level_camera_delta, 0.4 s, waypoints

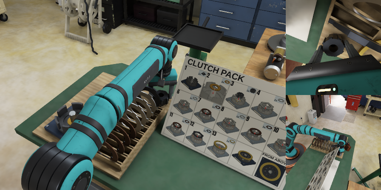R 67 687 785, 0 100 0, -99 0 -12, 68. Base. Camera 1629, -1 65 76, 100 1 0

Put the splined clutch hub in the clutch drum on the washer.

R487398505500499500490
